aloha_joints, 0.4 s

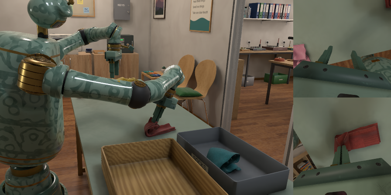R joints 87 12 -72 61 144 -144 13, 538 -90 61, -38 0 -93, 92 7 -38, 3. L joints 123 51 -92 121 148 -118 81, 420 206 211, 1 0 -100, -50 -87 -1, 60. Torso joints 246. Base. Camera 162 -1093 469, 30 91 -28, 95 -31 2
[2.148, 0.889, -1.602, 2.114, 2.589, -2.057, 1.411, 0.54, 1.525, 0.205, -1.257, 1.070, 2.515, -2.513, 0.234, 0.02, 0.246, 0.000, 0.000, 0.000]

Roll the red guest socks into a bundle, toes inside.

[2.148, 0.889, -1.602, 2.114, 2.589, -2.057, 1.411, 0.54, 1.516, 0.136, -1.242, 0.937, 2.480, -2.550, 0.140, 0.00, 0.246, 0.000, 0.000, 0.000]
